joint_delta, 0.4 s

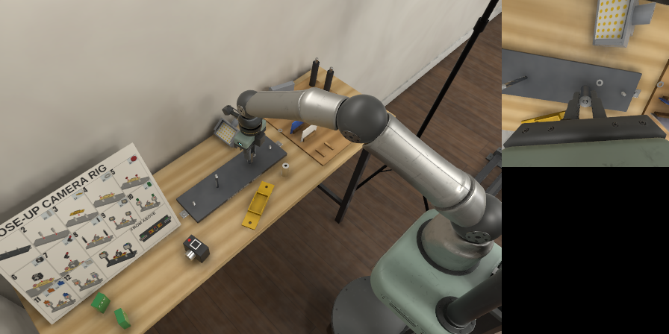R joints -29 52 -23 77 22 55 -14, 643 166 70, 0 0 -100, 26 -96 0, 19. Torso joints 577. Base. Camera 85 679 1060, 42 -39 -82, -67 -74 1

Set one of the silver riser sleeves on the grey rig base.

R502508503501501491499491 B500500500
